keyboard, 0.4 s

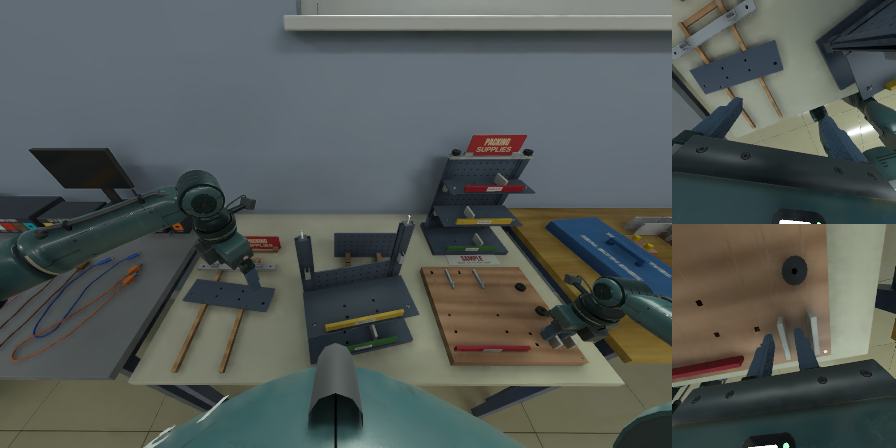R 572 615 247, 0 100 2, 100 0 0, 28. L -219 416 305, 0 100 0, 79 0 -61, 110. Base. Head 0 42. Camera 642, 0 67 74, 100 0 0

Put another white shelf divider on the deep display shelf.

R> f1 x28
